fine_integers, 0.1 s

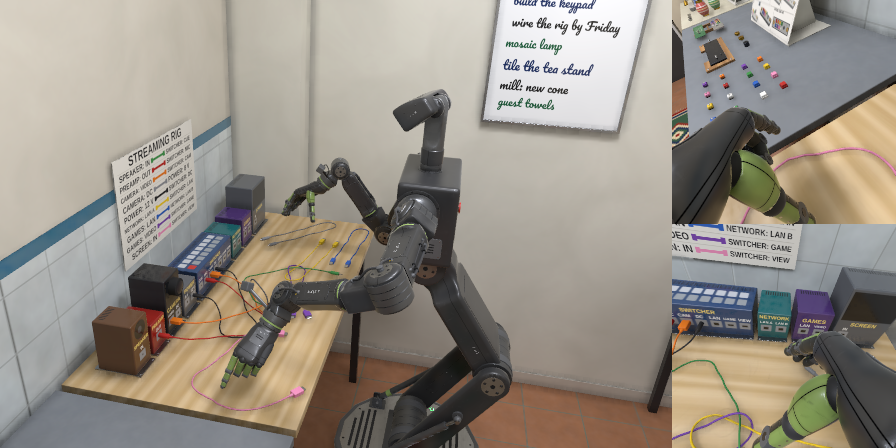R 469 -214 980, 13 46 -88, 95 -30 -2, 96, tips 15 -12 123, 21 106 124, 4 106 125, -13 107 122, -28 104 102. L 420 528 889, 38 -7 -92, -18 -98 1, 72, tips 15 12 123, 15 -105 124, 7 -43 74, -10 -40 66, -22 -40 59. Base. Camera -31 1621 1826, 18 -89 -42, -98 -21 4
46863,-21402,98049,-22448,-16394,-5532,9600,1504,-1207,12306,2109,10567,12423,397,10635,12531,-1253,10674,12161,-2815,10441,10220,41967,52782,88851,30291,-2683,6045,7188,1494,1241,12293,1500,-10548,12357,661,-4345,7379,-976,-3990,6571,-2160,-3960,5920,0,0,0

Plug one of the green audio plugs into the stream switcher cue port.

46861,-21404,98049,-22438,-16386,-5543,9600,1492,-1200,12307,2112,10562,12425,393,10631,12533,-1256,10665,12164,-2816,10434,10224,41859,52099,88893,30168,-3199,6004,6389,1494,541,12493,1500,-9348,12557,656,-4356,7305,-979,-3981,6569,-2141,-3962,5924,22,0,-5
